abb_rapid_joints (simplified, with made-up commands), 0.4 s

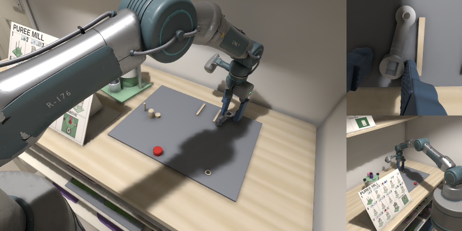R joints 16 67 51 2 61 -4, 748 -194 30, 1 3 -100, 22 97 3, 44. Torso joints 234. Base. Camera 113 -322 546, 64 36 -68, 54 -84 6
MoveAbsJ [15.7,66.9,51.3,2.0,61.3,-3.7], v10, fine, tool0;
g_MoveTo 43.6;
Set_torso [234.2];
Set_base [0.0,0.0,0.0];

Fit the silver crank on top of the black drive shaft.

MoveAbsJ [16.6,67.7,49.7,1.5,62.2,6.4], v40, fine, tool0;
Set_base [0.1,0.0,0.0];
